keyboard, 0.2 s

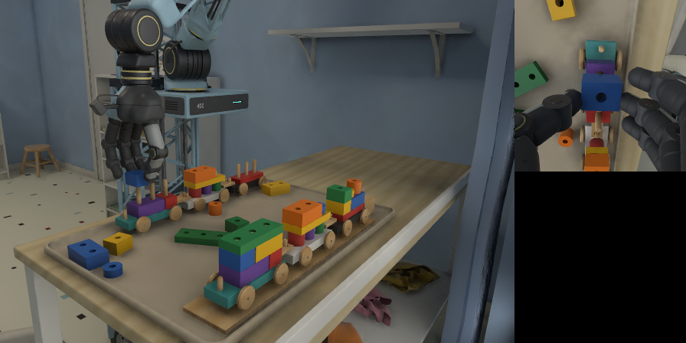R -243 219 812, -2 100 1, -79 -2 62, 36, tips 0 -30 176, 30 37 178, 0 29 179, -30 38 178. Base. Camera 357, 1 26 97, 100 -2 0

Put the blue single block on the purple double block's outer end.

> f12 x15
